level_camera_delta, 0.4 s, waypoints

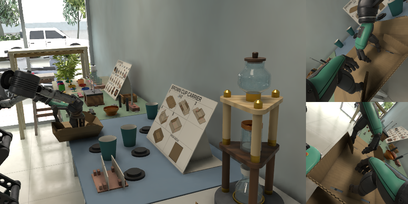R -430 539 1483, 0 100 0, -26 0 97, 48, tips 16 15 124, 21 78 125, 4 78 125, -13 78 122, -27 80 109. L -505 500 1562, 14 99 0, -99 14 -7, 46, tips 14 -17 125, 21 -78 125, 4 -78 125, -12 -78 121, -28 -80 109. Base. Camera 557, -1 25 97, 100 4 0

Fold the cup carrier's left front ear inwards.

R499515498499499500498t495505500i501502501m500504501r500500500l500500500 L511485527500508500499t501500500i500500500m500500500r500500500l500500500 B500500500
